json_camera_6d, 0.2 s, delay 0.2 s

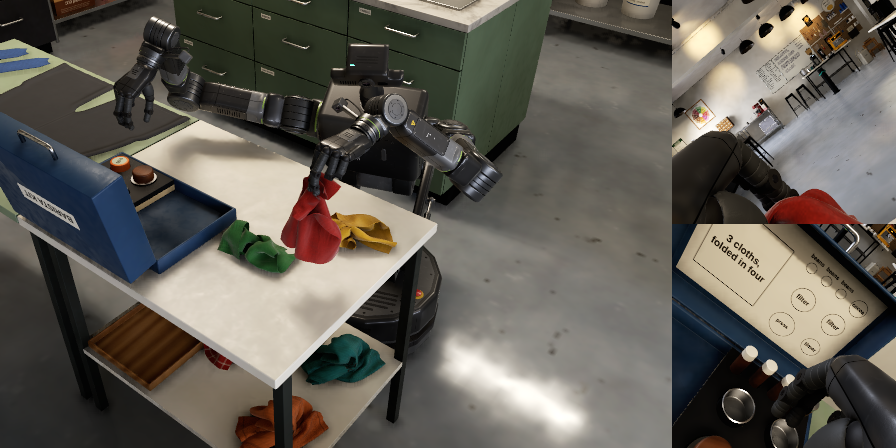R -496 -259 1686, -9 84 54, -58 39 -71, 40, tips 15 20 124, 23 74 126, 6 74 125, -10 40 66, -21 39 60. L -39 -73 1347, -40 90 15, 52 8 85, 0, tips 14 -35 125, 24 -49 125, 7 -51 127, -10 -43 56, -22 -42 51. Base. Camera 1044, 3 -79 -61
{"right": {"position": [-0.496, -0.259, 1.686], "rotation": [0.810, 0.378, -0.448, -0.579, 0.394, -0.714], "gripper": 0.040, "thumb": [0.015, 0.020, 0.124], "index": [0.023, 0.074, 0.126], "middle": [0.006, 0.074, 0.125], "ring": [-0.010, 0.040, 0.066], "little": [-0.021, 0.039, 0.060]}, "left": {"position": [-0.039, -0.073, 1.347], "rotation": [-0.756, -0.418, 0.503, 0.519, 0.084, 0.850], "gripper": 0.000, "thumb": [0.014, -0.035, 0.125], "index": [0.024, -0.049, 0.125], "middle": [0.007, -0.051, 0.127], "ring": [-0.010, -0.043, 0.056], "little": [-0.022, -0.042, 0.051]}, "base": [0.000, 0.000, 0.000]}

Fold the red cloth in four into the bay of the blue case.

{"right": {"position": [-0.496, -0.260, 1.686], "rotation": [0.810, 0.378, -0.448, -0.579, 0.392, -0.715], "gripper": 0.040, "thumb": [0.015, 0.020, 0.124], "index": [0.023, 0.075, 0.125], "middle": [0.006, 0.074, 0.125], "ring": [-0.010, 0.040, 0.066], "little": [-0.021, 0.039, 0.060]}, "left": {"position": [-0.038, -0.075, 1.347], "rotation": [-0.756, -0.418, 0.503, 0.519, 0.086, 0.851], "gripper": 0.000, "thumb": [0.020, -0.077, 0.102], "index": [0.016, -0.028, 0.114], "middle": [0.003, -0.029, 0.112], "ring": [-0.010, -0.043, 0.056], "little": [-0.022, -0.042, 0.051]}, "base": [0.000, 0.000, 0.000]}
